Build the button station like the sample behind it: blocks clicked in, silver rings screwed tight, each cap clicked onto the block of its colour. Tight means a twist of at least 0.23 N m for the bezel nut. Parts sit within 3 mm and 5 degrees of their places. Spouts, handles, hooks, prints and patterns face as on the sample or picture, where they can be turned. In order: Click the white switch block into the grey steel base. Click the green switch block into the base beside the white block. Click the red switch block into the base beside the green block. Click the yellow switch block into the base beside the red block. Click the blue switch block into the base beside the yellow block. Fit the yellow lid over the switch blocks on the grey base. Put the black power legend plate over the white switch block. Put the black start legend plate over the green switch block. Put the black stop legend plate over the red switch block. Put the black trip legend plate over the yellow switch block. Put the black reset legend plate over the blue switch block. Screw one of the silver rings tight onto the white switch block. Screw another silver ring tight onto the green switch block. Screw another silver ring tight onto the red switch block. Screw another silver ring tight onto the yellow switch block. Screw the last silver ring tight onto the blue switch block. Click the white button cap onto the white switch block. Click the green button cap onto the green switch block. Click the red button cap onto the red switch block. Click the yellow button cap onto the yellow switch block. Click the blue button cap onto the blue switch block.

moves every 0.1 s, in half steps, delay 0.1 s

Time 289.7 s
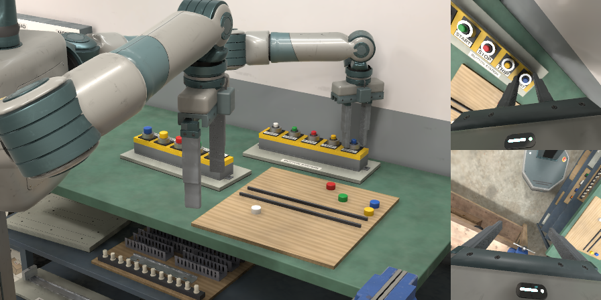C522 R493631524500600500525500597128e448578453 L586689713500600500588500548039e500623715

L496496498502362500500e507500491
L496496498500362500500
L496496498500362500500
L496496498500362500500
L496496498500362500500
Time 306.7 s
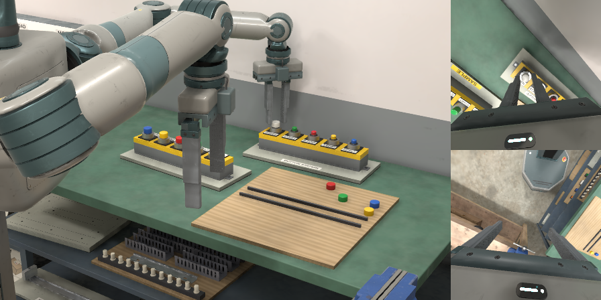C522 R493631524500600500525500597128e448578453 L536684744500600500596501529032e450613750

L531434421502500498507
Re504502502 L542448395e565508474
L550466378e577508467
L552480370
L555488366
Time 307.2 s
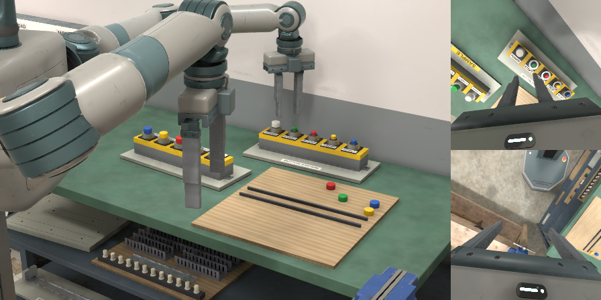C522 R493631524500600500525500597128e448578453 L545673723501600501596499529039e462615746

L553494366
L555496366
L555498366
L555498366498500500500
L555500364
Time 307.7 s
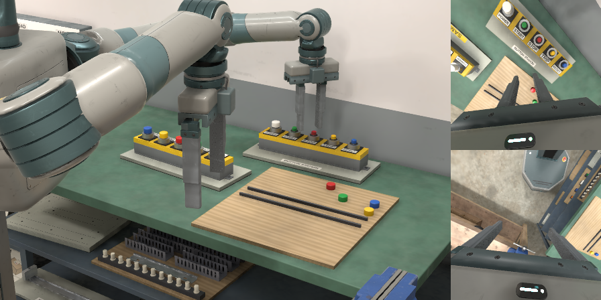C522 R493631524500600500525500597128e448578453 L556673696500600500596500529039e481618734

L553506366e590508420
L552518368
L550538376
L545560386
L537584407
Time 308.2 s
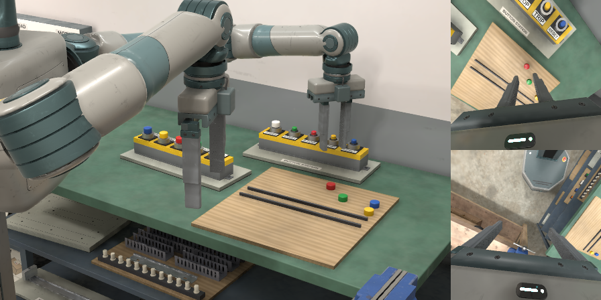C522 R493631524500600500525500597128e448578453 L568678669500600500596500529039e498622717

L526600432
L514596459
L506578480
L501548492
L498524498
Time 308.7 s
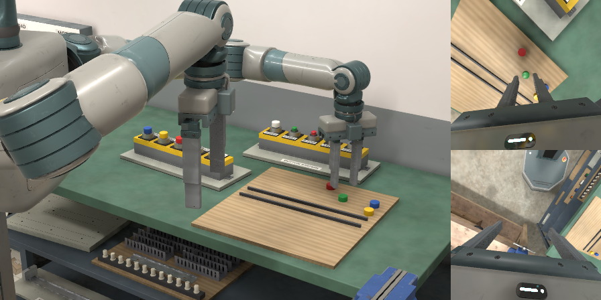C522 R493631524500600500525500597128e448578453 L572695660500600500596500529039e502629710

hold
hold
hold
hold
L498512498
L498526498
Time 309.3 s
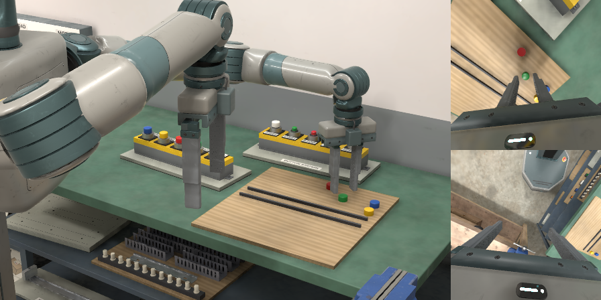C522 R493631524500600500525500597128e448578453 L572697660500600500596500529039e502630710

L498532498
L498528498
L498516498
L496508498
hold
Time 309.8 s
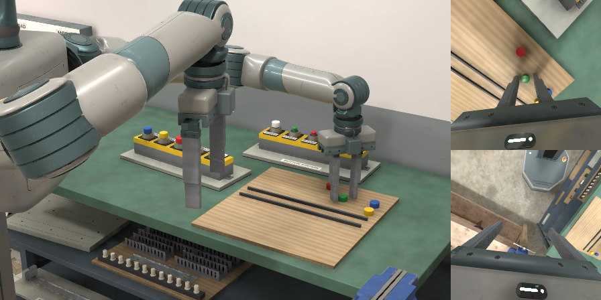C522 R493631524500600500525500597128e448578453 L572703660500600500596500529039e502633710

L496498500500500500461
hold
hold
hold
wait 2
L498478500
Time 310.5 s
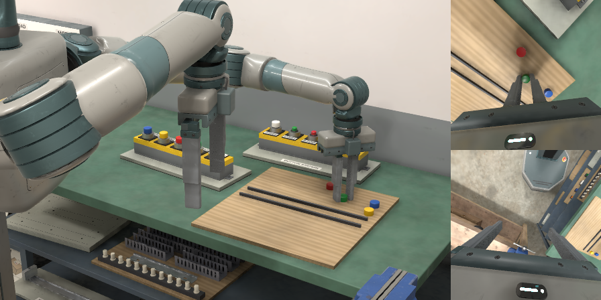C522 R493631524500600500525500597128e448578453 L572703660500600500596500529022e502633710

L498456502
L495422508e504466504
L492396517e501454510
L484380541e490448525
L476382566e478450538
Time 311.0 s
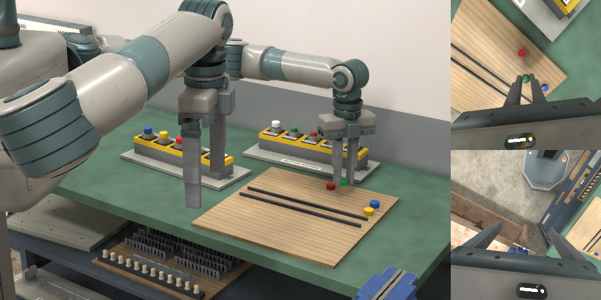C522 R493631524500600500525500597128e448578453 L571691662500600500596500529022e502628711

L467402593e463458553
L463424613e452462562
L458450627
L456470632
L453484636
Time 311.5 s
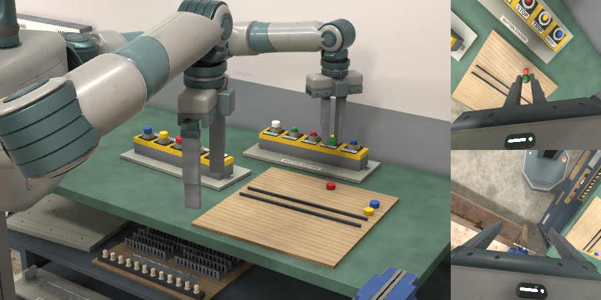C522 R493631524500600500525500597128e448578453 L565674683500600500596500529022e493619723

L453492638
L455496640
L455500638
L455504638
L455510636
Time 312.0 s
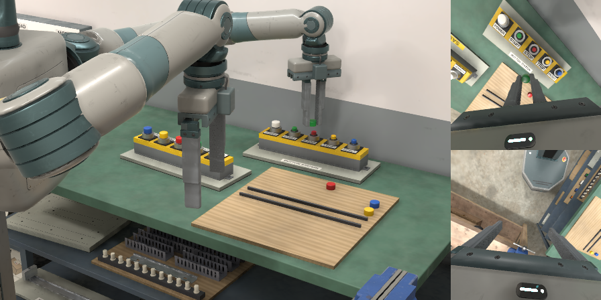C522 R493631524500600500525500597128e448578453 L556673712500600499596500529022e477617737

L456522628
L461534613
L473540578
L484540543
L493528515
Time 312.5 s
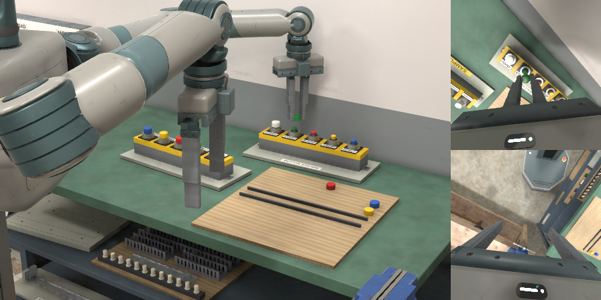C522 R493631524500600500525500597128e448578453 L548680736500600499596500529022e463617745

hold
hold
hold
hold
L496506498
L496512498
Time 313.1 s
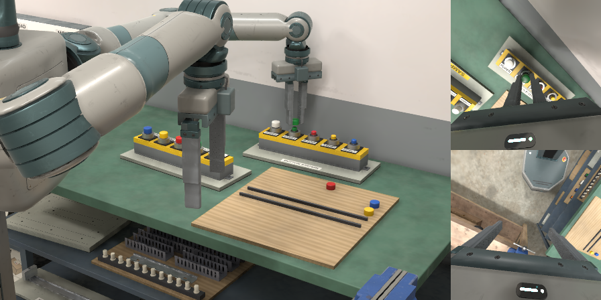C522 R493631524500600500525500597128e448578453 L548682737500600500596500529022e463617745

L496516498
L498514498
L498510498
hold
L498502500
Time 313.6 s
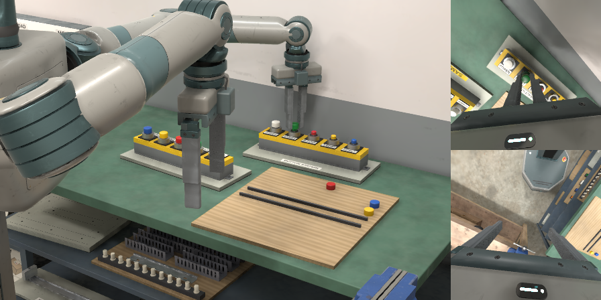C522 R493631524500600500525500597128e448578453 L548685736500600500596500529022e463618745

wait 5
L498494500
hold
hold
hold
hold
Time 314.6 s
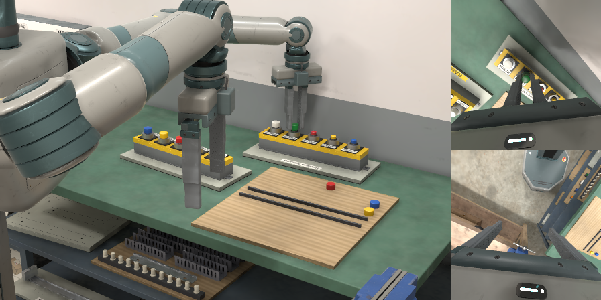C522 R493631524500600500525500597128e448578453 L548685736500600499596500529022e463617745

L498506500
L496516500
L496524500
L498524500
L498526500
hold
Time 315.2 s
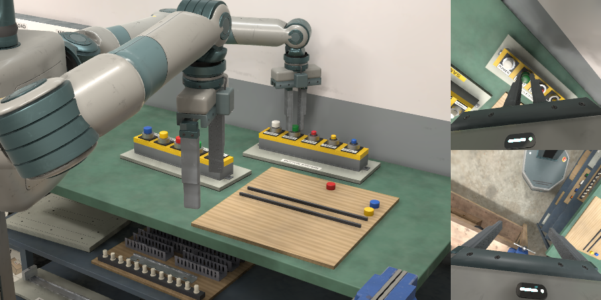C522 R493631524500600500525500597128e448578453 L548687736501600500596499529022e463618745

L498518500
L498508502
L498500502500500502500
L496492502
hold
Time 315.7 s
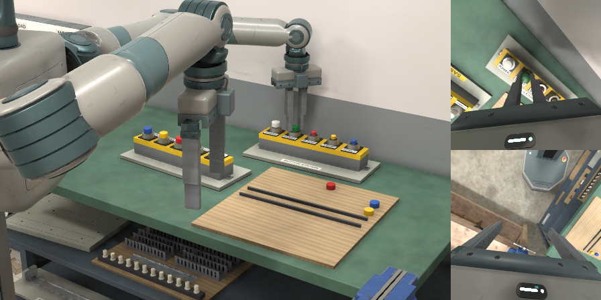C522 R493631524500600500525500597128e449578453 L548687736500600500596500529022e463618745

hold
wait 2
L498492500
hold
L496496498
hold
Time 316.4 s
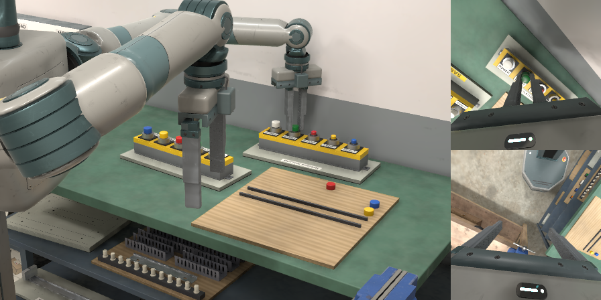C522 R493631524500600500525500597128e448578453 L548687736500600500596500529022e463618745

hold
hold
L498496498500500500500
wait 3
L496496498500500500510
hold
hold
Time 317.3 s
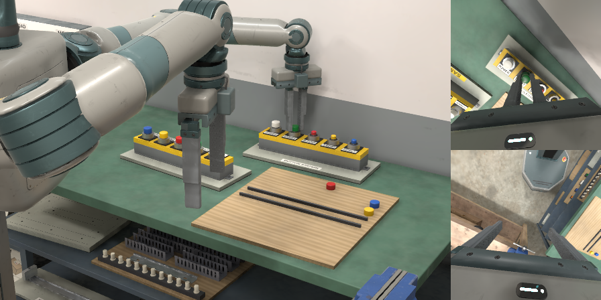C522 R493631524500600500525500597128e448578453 L548687736500600500596500529030e463618745

L498498500
L498494500
L498476500
L501454494
L507434472
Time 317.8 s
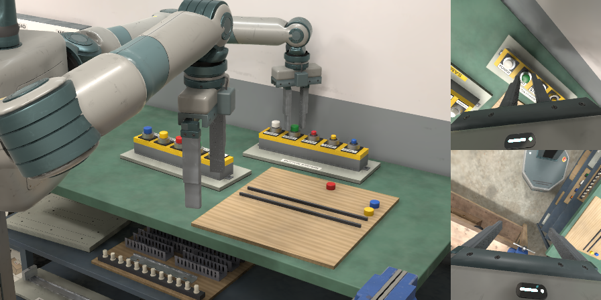C522 R493631524500600500525500597128e448578453 L548685736500600500596500529032e463618745

L515428443
L524438410
L533456387500500500507
L536474373
L538486369
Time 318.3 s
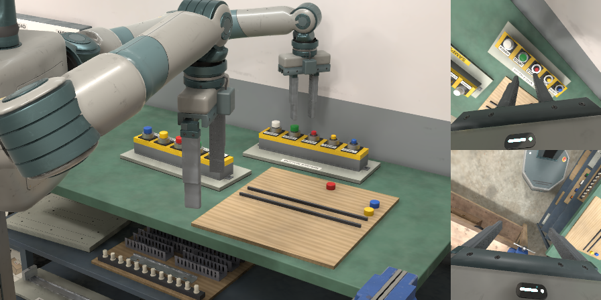C522 R493631524500600500525500597128e448578453 L553673721500600500596500529039e469617742

L538492367
L537500367e580512441
L537514367e576514439
L534532373500500500500e570518438
L531556384
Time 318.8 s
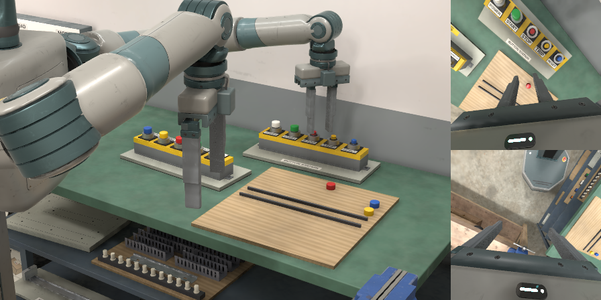C522 R493631524500600500525500597128e448578453 L561674694500600500596500529039e483620732

L527578402
L519596429
L510598455
L504582478
L499558490
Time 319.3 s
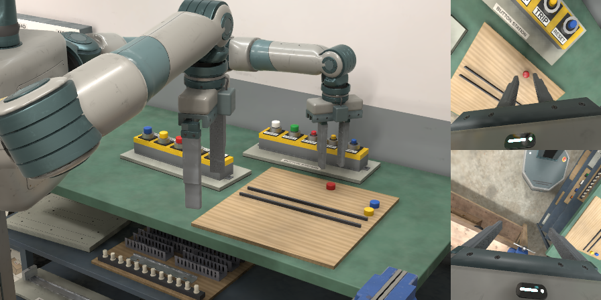C522 R493631524500600500525500597128e448578453 L566693677500600500596500529039e493629721

L498530498
hold
hold
L498498498
hold
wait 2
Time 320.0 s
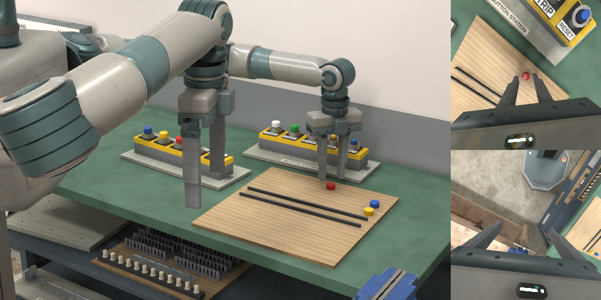C522 R493631524500600500525500597128e448578453 L566697677500600500596500529039e493630721

L498510498
L498524498
L498532498
L498530498
hold
L498508498
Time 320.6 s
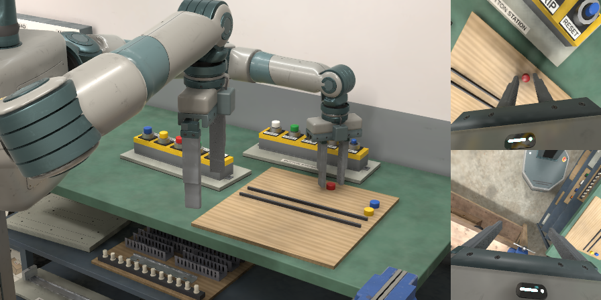C522 R493631524500600500525500597128e448578453 L566702677500600500596500529039e493632721

hold
L498498498500500500461
hold
hold
hold
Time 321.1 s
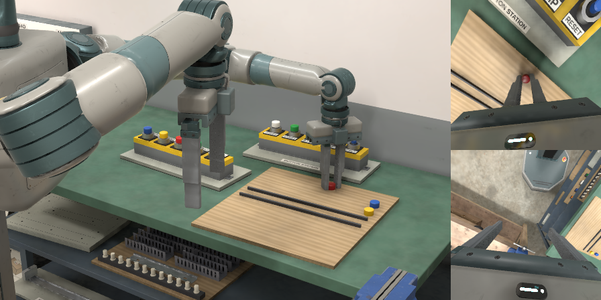C522 R493631524500600500525500597128e448578453 L566703677500600500596500529022e493633721

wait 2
L496478500
L496456500
L497422506
L497396514e503458506
L493378533e497450514
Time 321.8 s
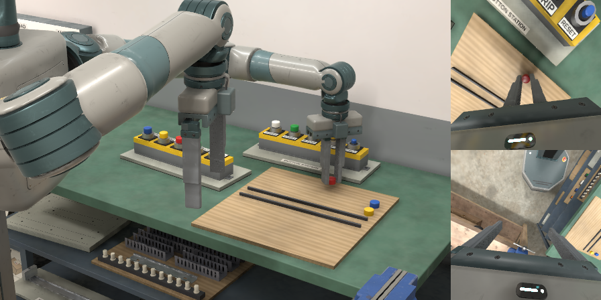C522 R493631524500600500525500597128e448578453 L566695677500600500596500529022e493629722

L491376555e490450519
L486394583e479454528
L484420609
L482450627
L481474637
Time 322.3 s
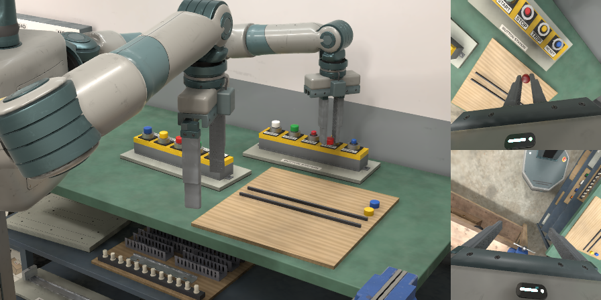C522 R493631524500600500525500597128e448578453 L565675690500600500596500529022e489621727

L481494641
L481506641
L482522631
L485536613
L489544575
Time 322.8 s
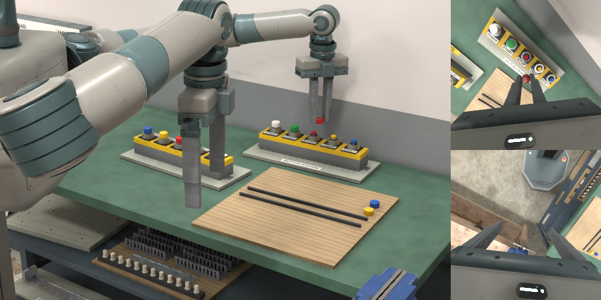C522 R493631524500600500525500597128e448578453 L562674718500600499596501529022e479619735

L492542541
L497528514
hold
L498502498
hold
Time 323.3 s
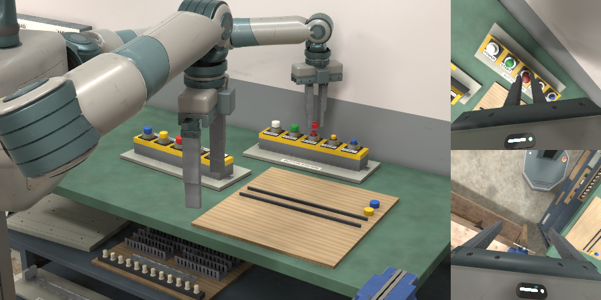C522 R493631524500600500525500597128e448578453 L561682729500600500596500529022e476620738

hold
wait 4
L496506498
L496514498
L496518498
L498516498
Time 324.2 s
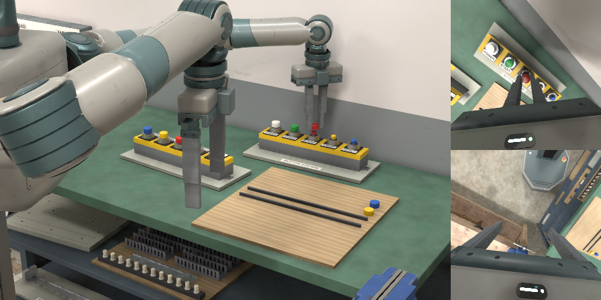C522 R493631524500600500525500597128e448578453 L561683728500600500596500529022e476621738

hold
L498502498
hold
hold
L498508498
L498518498
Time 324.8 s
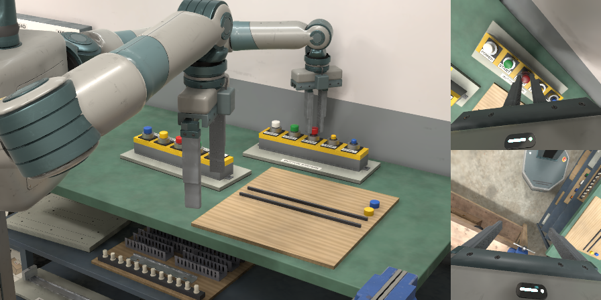C522 R493631524500600500525500597128e448578453 L560685728500600500596500529022e476622738

L498524498
L498526498
L498528498
hold
L498520498
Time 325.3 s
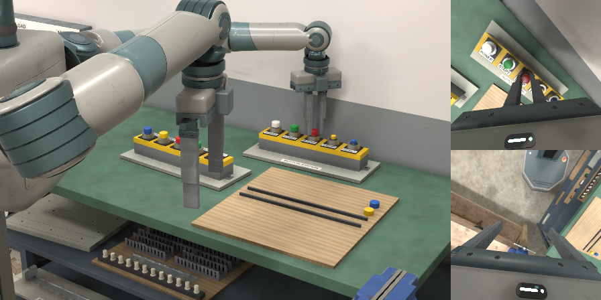C522 R492631524500600500525500597128e449578453 L560686728501600500596499529022e476622737

L498510498
L498502498
L498494498
L498492498
hold
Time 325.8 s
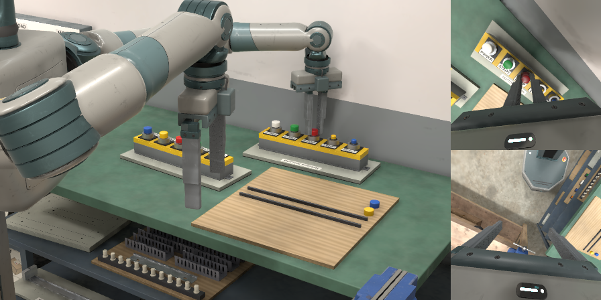C522 R493631524500600500525500597128e449578453 L560686728500600500596500529022e476622737

hold
hold
L496496498
hold
hold
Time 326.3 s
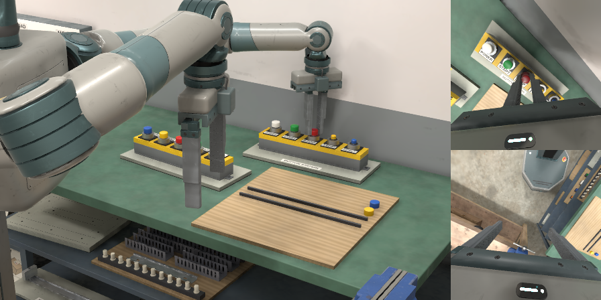C522 R493631524500600500525500597128e448578453 L560686728500600500596500529022e475622738

hold
hold
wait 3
L498496498500500500510
hold
hold
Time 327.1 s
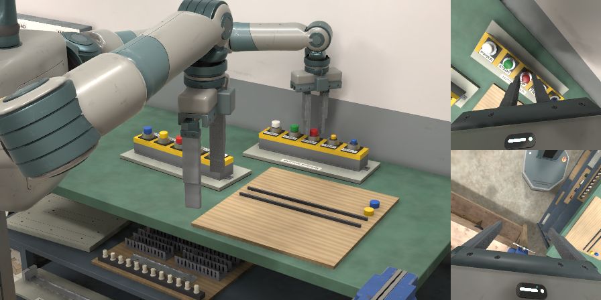C522 R493631524500600500525500597128e448578453 L560686728500600500596500529032e475622738

hold
L496494500
L498476498
L499456492
L507436465500506500500
L516430433500510500507
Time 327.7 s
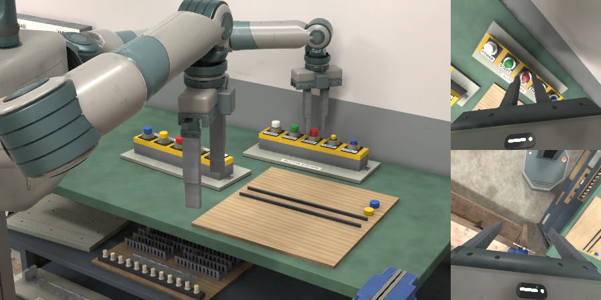C522 R493631524500600500525500597128e448578453 L560684728500600500596500529032e476621738

L525440400500518500500
L531456380500520500500
L535474367500522500500
L535484363500524500500
L533492360500524500500e570502434
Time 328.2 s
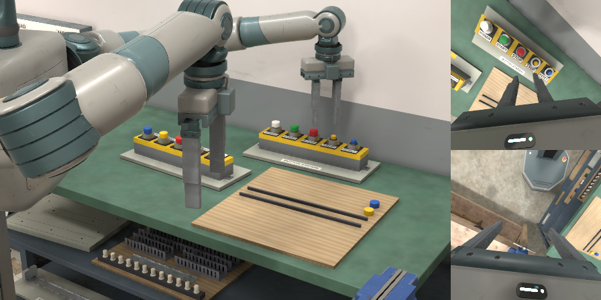C522 R493631524500600500525500597128e448578453 L566673709500600500598500518039e485621731

L533494360500524500500e571504428
L535496361500524500500e570506422
L535498361500524500500e570506416
L535500361500524500500
L535504363500524498500
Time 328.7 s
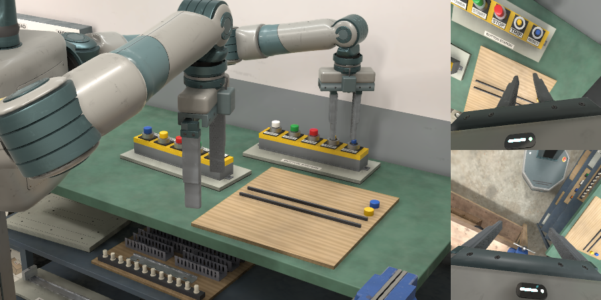C522 R493631524500600500525500597128e448578453 L574672680499600500600501501039e499622717

L533516364500524498500
L532530368500522498500
L529552378500520500500
L526574392498518500500
L520594419498514500500
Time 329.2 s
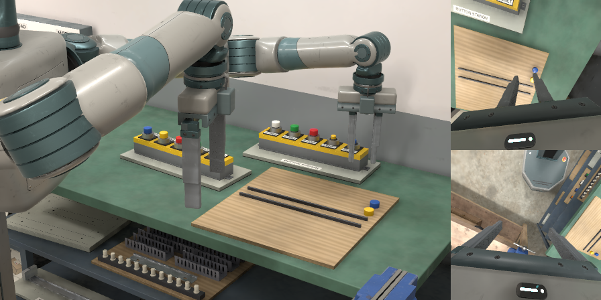C522 R493631524500600500525500597128e448578453 L581677653500600501599500484039e511624698

L511600447
L504584474500504498500
L499560490
L498532496
L498514498
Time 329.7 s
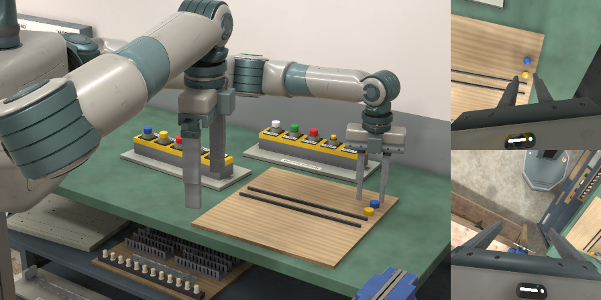C522 R493631524500600500525500597128e448578453 L584695641499600500598501478039e513633689

hold
hold
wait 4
L498496502
hold
hold
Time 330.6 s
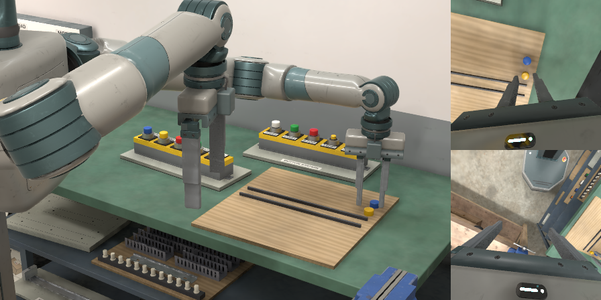C522 R493631524500600500525500597128e448578453 L584697641500600500598500478039e513634689

hold
L496512502
L494526501e501508494
L494534501
L496528500
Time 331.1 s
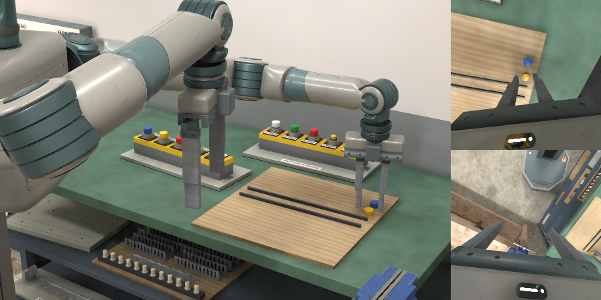C522 R493631524500600500525500597128e448578453 L584701642500600500598500478039e513635689

L498518500
hold
hold
L498498498500502500461
hold
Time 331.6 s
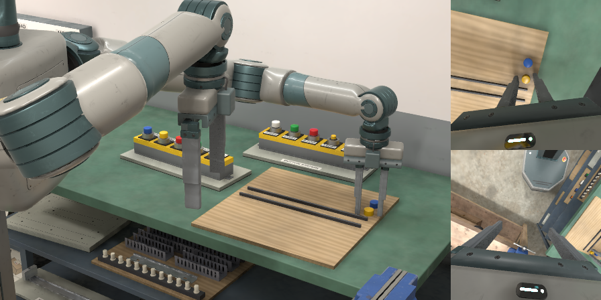C522 R493631524500600500525500597128e448578453 L584703642500600500598500478039e512636689

hold
hold
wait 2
L496478500
L496456502
L497420508500498500500
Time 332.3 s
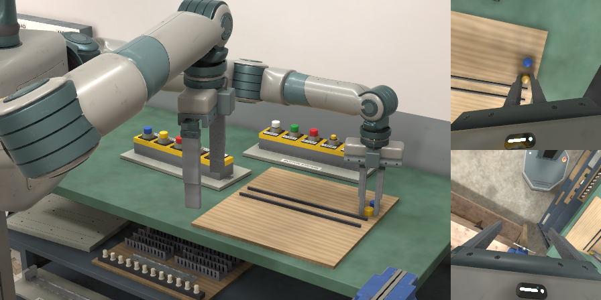C522 R493631524500600500525500597128e448578453 L584702641500600500597500477022e513636689

L496394520500494500500
L492380543500488500500
L488382567500484500500
L483402595500478500500
L481424617500472500500e469458569
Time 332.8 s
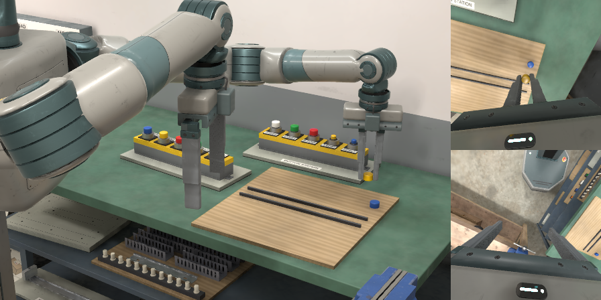C522 R493631524500600500525500597128e448578453 L583681649500600500599500484022e512627694

L478452632500468502500e461472575
L477470640500466502500
L477484644500466502500
L477492644500466500500
L477498644502466500500
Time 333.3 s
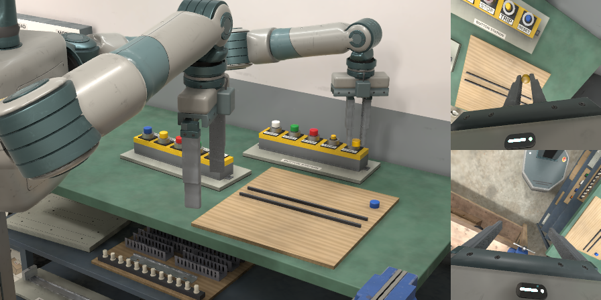C522 R493631524500600500525500597128e448578453 L579673677500600500600500506022e504622710

L477500644502466500500
L477504644502466500500
L477510642500466500500
L480522633500468498500e462496541
L481534617502472498500
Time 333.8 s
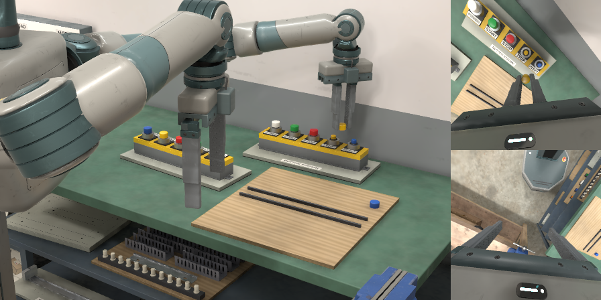C522 R493631524500600500525500597128e448578453 L575674707499600499595501531022e493621722

L484542581502480498500
L490540543
L495528516
hold
hold
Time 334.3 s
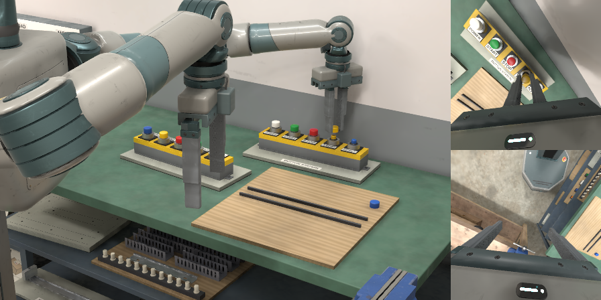C522 R493631524500600500525500597128e448578453 L573682721500600500591500541022e488622728

L498496498
hold
L498496498
hold
hold
L498496496
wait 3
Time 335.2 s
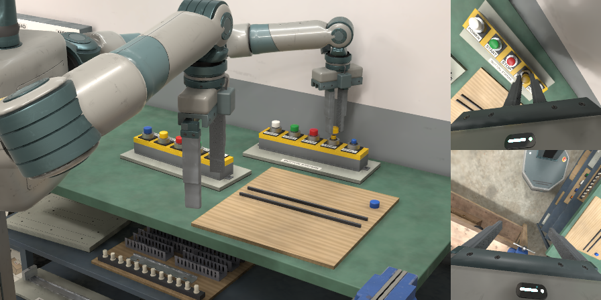C522 R493631524500600500525500597128e448578453 L573682720500600500591500541022e488623728

L496506498
L496512498
L496518498
L496514500
L496510500
